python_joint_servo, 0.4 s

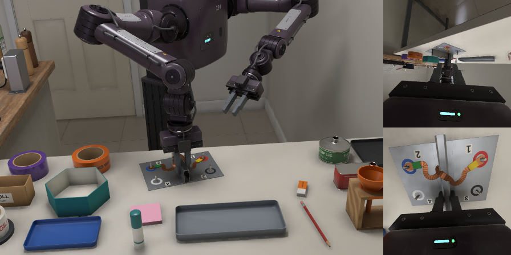R joints 6 107 -26 108 -66 10 144, 350 -501 26, 0 0 -100, 63 78 0, 16. L joints 92 13 -109 107 -12 -1 -93, 354 -244 108, -5 -86 -50, 100 -6 -1, 26. Torso joints 687. Camera 1049 -1385 723, -53 72 -45, 81 58 -5
right.servo_j([0.113, 1.867, -0.455, 1.879, -1.159, 0.179, 2.515])
right.gripper.move(0.016)
left.servo_j([1.608, 0.225, -1.904, 1.866, -0.202, -0.025, -1.620])
left.gripper.move(0.026)
torso.move(0.687)

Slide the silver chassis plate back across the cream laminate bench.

right.servo_j([0.073, 1.833, -0.386, 1.847, -1.200, 0.168, 2.517])
right.gripper.move(0.000)
left.servo_j([1.608, 0.225, -1.904, 1.865, -0.201, -0.024, -1.620])
